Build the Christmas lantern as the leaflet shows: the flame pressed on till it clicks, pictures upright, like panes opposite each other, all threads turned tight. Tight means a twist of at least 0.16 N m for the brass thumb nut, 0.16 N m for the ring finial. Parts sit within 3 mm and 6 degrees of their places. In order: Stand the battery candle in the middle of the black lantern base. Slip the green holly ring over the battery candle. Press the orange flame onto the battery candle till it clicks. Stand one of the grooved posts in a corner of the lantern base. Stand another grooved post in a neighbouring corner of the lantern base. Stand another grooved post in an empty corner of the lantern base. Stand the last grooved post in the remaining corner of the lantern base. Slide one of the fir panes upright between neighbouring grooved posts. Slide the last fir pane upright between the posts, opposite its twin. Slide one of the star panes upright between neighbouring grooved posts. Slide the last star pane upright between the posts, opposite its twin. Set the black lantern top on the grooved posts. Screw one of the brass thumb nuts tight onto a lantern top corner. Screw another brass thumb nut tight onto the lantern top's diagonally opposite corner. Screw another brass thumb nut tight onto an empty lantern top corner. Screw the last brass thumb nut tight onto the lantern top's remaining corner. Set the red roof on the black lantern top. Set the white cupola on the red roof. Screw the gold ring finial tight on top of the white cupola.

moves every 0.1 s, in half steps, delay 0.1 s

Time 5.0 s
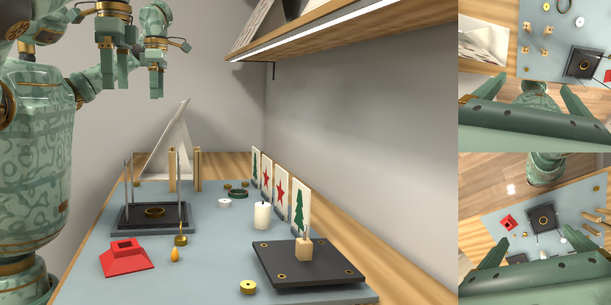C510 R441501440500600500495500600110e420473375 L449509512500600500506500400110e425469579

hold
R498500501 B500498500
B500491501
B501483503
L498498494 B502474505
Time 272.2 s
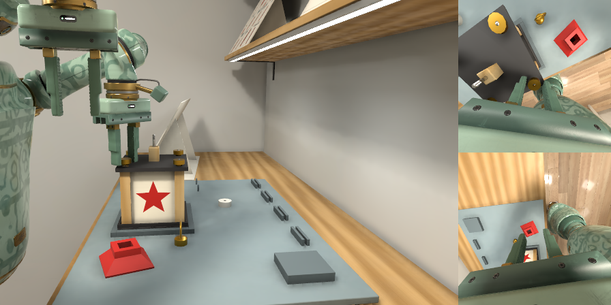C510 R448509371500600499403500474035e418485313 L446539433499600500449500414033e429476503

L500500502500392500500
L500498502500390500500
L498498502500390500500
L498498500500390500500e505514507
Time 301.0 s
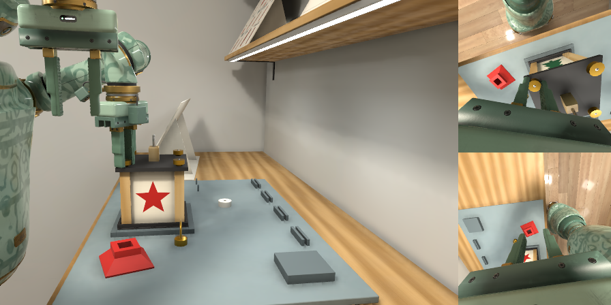C510 R448509371500600499403500474035e418486313 L446541433500600501547500589022e431481504

L500500500500608500500
L500500500500608500500
L500500500500608500500
L500500500500608500500
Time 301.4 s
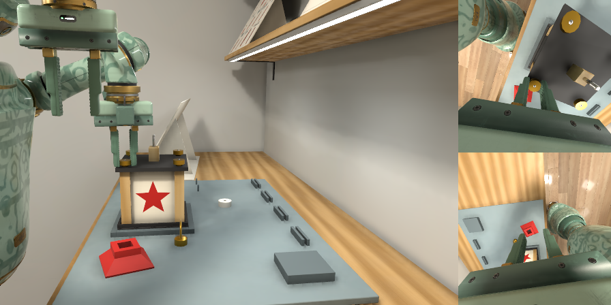C510 R448509371500600499403500474035e418486313 L446541433500600500596500527022e431479503

L500500500500604500500
L500500500500582500500
L500500500500558500500
L500500500500548500500
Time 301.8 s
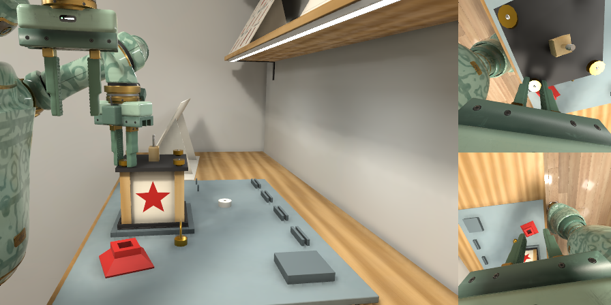C510 R448509371500600499403500474035e418486313 L446541433500600500590500455022e430478503

L500500500500544500500
L500500500500544500500
L500500500500542500500
L500500500500526500500
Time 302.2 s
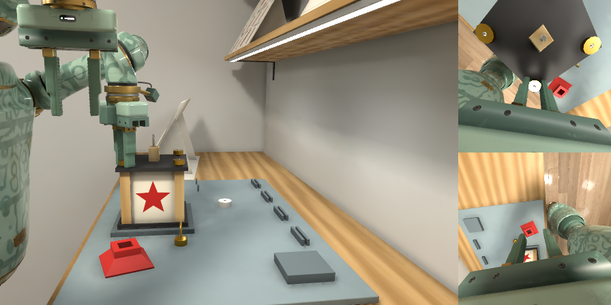C510 R448509371500600499403500474035e418486313 L446541433500600500569500428022e430477503

hold
hold
L500500500500524500500
L500500500500548500500
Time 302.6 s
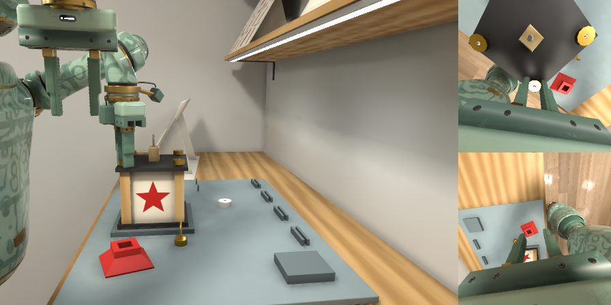C510 R448509371500600499403500474035e418486313 L446541433500600500560500420022e430477503

L500500500500556500500
L500500500500556500500
L498500500500556500500
L498500500500552500500
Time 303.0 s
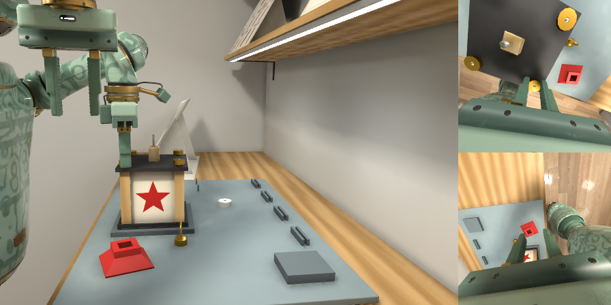C510 R448509371500600499403500474035e418486313 L446541433500600500526500403022e429477503

L498500500500534500500
hold
hold
L500500500500502500513
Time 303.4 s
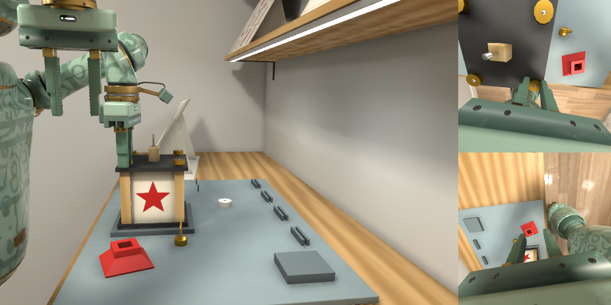C510 R448509371500600499403500474035e418486313 L446541433500600500502500400022e429476503

hold
hold
hold
hold
hold
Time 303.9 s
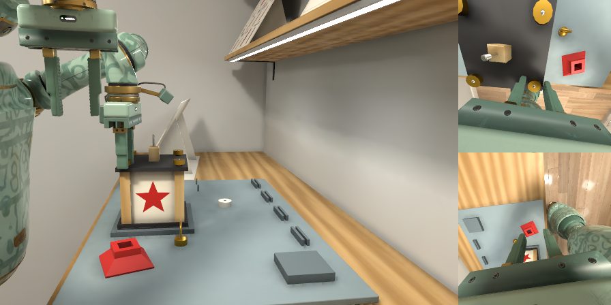C510 R448509371500600499403500474035e418486313 L447541433500600500502500400035e429477503

R501512508 L498484500
R506528517502498500500 L498468502
R509552532508494503500 L497454508500494500500
R512574542512492504500 L495444519500488500500
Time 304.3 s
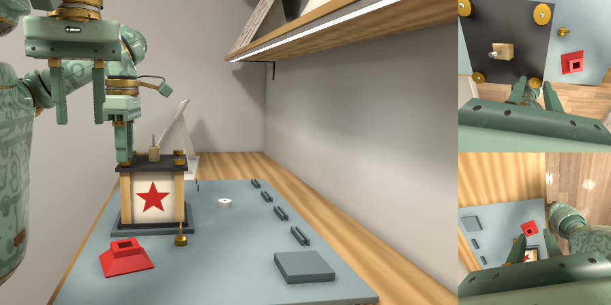C510 R448512373500600500404500474035e419487314 L446537433500600500501500400035e429475503

R515588549514488504500 L491432545500474500500
R515592551516486504532 L483424572500460500500
R512594552516486504500 L477432598500450500500
R510594552516488504500 L473446611500442502500
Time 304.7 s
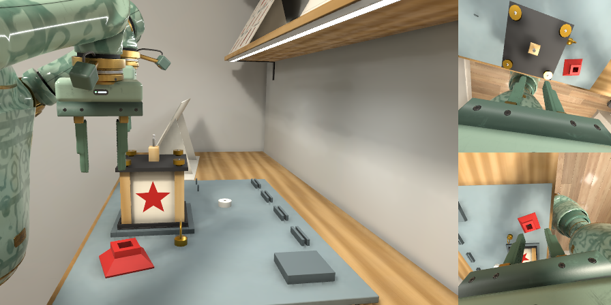C510 R452533384495599510407499464056e425498315 L444521445500600500525500403035e422467512

R509596552515488506500 L472458619502434502500
R507594548513488506500 L470468621502430502500
R505582537510492503500e513536510 L468472623502428500500
R504568529 L467476625502428500500
